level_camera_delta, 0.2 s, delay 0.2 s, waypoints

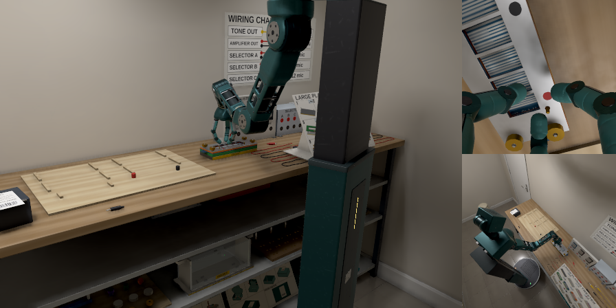R -18 428 1601, 0 100 -1, -21 -1 -98, 30, tips 0 -23 153, 20 11 153, -21 12 153. Base. Camera 503, 1 29 96, 100 -2 0

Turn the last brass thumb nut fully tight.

R459490469501456501501t500500500i500500500m500500500 B500500500
